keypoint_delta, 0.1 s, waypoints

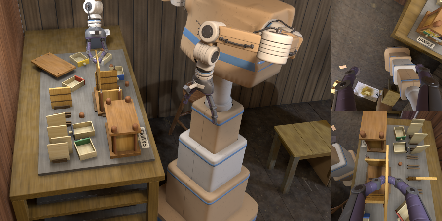R -268 956 1598, 9 87 -49, -98 -2 -21, 0, tips 0 -9 146, 0 7 146. L 162 883 1154, 0 100 0, -66 0 75, 126, tips 0 75 146, 0 -74 147. Base. Camera 1205, 3 61 79, 100 -4 0

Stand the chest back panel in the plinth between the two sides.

R498506499500499500500499499t500516492i500476486 L500500500500500499500500499 B500500501
